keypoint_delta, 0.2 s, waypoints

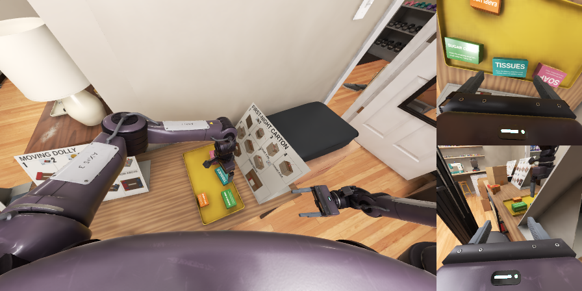R 326 619 157, -98 21 -3, -3 0 100, 80. L 25 659 326, 0 100 0, -48 0 88, 110. Base. Head 0 54. Camera 750, 0 81 58, 100 0 0

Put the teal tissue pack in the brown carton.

R500500501501498498500500498 L498527501502499501502500502 B500500500 E499500
